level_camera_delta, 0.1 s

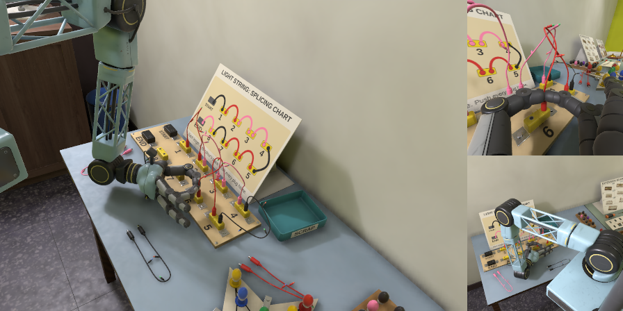R -43 678 720, 98 2 -18, -18 3 -98, 0, tips 0 -12 159, 30 113 166, 0 7 161, -30 112 166. Base. Camera 751, 5 61 79, 100 -9 0

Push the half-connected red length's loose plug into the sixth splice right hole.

R500500500500500500517t500490499i500512490m500513499r500512491 B500500500
